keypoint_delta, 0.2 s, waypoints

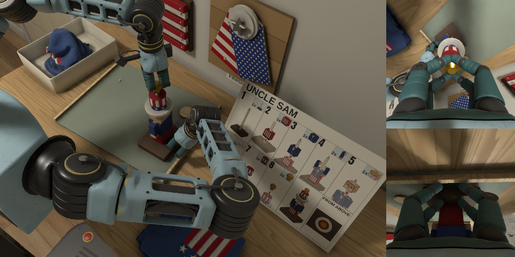R -50 895 619, -35 90 25, -56 1 -83, 29, tips 19 -22 131, 19 23 132, -19 23 131, -19 -23 131. L -102 665 653, 0 100 0, -34 0 94, 0, tips 20 7 128, 19 -5 128, -19 -4 128, -19 8 129. Base. Camera 935, 0 80 61, 100 1 0

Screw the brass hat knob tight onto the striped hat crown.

R501506499501501502496500494t502496502i500501500m500500500r500500500 L500506502502500501498500499t499485492i500526482m500524484r500473483 B500500500
